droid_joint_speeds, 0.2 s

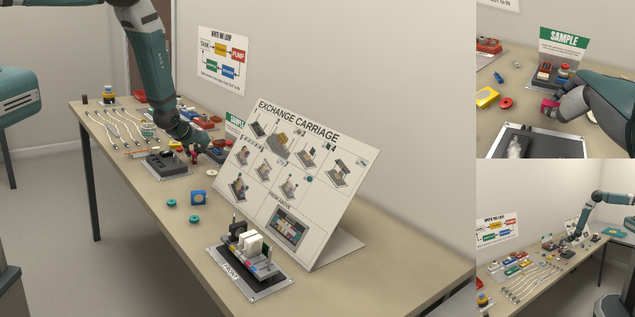R joints 30 76 88 -30 42, 619 -281 31, 42 23 -88, 46 -89 0, 5, tips 16 30 124, 16 57 125, 6 44 66. Torso joints 836. Base. Camera -479 -528 541, 90 8 -42, 12 -99 7

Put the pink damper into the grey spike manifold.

[0.02, 0.23, 0.13, -0.91, 0.91, 1.00, 0.000, 0.000, 0.000, 0.000, 0.000, 0.000, 0.000, 0.000, 0.000, 0.000, 0.000, 0.000, 0.00]
